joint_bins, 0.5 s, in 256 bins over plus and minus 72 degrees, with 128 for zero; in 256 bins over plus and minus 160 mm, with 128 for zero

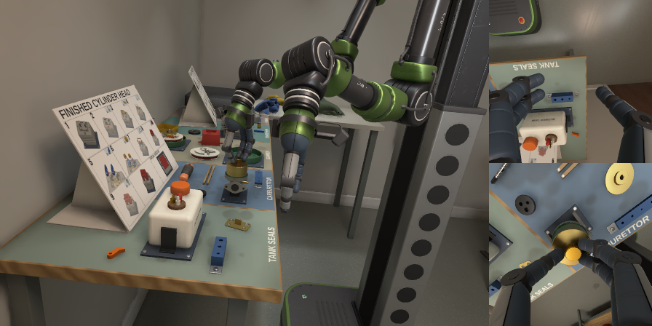R joints -43 20 75 9 -59 165, 482 174 121, -4 -6 -100, -55 -83 7, 18, tips 0 -17 144, 12 19 146, -12 18 146. L joints 37 -4 113 -27 -79 -139, 371 502 176, 0 0 -100, 17 99 0, 68, tips 0 43 145, 12 -42 147, -12 -42 147. Torso joints 808. Base. Camera 443 1057 426, 2 -94 -34, -99 -5 9

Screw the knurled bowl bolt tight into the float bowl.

135 140 110 172 87 20 36 128 128 128 128 128 128 128 128 128 128 128 128 128 128 128 139 128 128 128 128 128 128 128 128 128 128 128 128 128
